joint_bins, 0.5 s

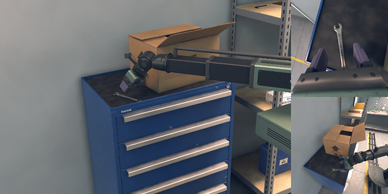R joints -38 152 152 -11 -51 18, 715 478 72, 59 26 -76, 40 -92 0, 66. Torso joints 702. Camera -801 1096 730, 83 -38 -40, -44 -90 -5

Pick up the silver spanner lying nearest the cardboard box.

128 128 128 128 128 128 179 96
